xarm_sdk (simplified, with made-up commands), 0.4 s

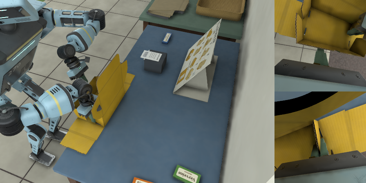R 586 -111 796, 15 -3 -99, -17 -98 0, 4. L 468 47 842, 49 -15 -86, -4 -99 14, 0. Base. Camera 1040 -701 1755, -24 64 -73, 94 35 -1
right.set_servo_cartesian([585.5, -110.6, 796.0, -180.0, -8.5, -9.9])
right.set_gripper_position(29)
left.set_servo_cartesian([468.2, 47.1, 842.2, 170.6, -29.7, 2.1])
left.set_gripper_position(0)
base.move(0.0, 0.0, 0.0)

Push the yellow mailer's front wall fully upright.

right.set_servo_cartesian([586.2, -109.5, 781.6, -180.0, -8.4, -9.4])
right.set_gripper_position(32)
left.set_servo_cartesian([491.4, 39.3, 844.7, 170.3, -29.5, 2.1])
left.set_gripper_position(2)
base.move(0.0, -0.1, 0.0)
